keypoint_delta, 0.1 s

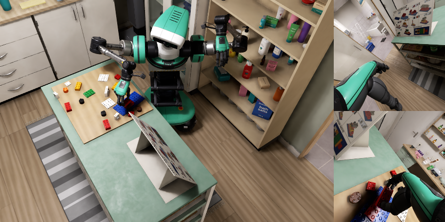R -232 1317 1142, 1 100 -1, -45 -1 -89, 44, tips 16 16 125, 24 76 125, 6 75 124, -10 43 56, -22 42 51. L 314 1132 1321, 0 100 -1, -7 1 100, 96, tips 15 12 123, 21 -106 124, 4 -106 125, -13 -107 122, -28 -104 102. Base. Camera 1412, 1 78 63, 100 -1 0

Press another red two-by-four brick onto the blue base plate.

R489506543500500483495500520t502535490i499485497m500485495r500500501l500500500 L500500500t500500500 B500500500
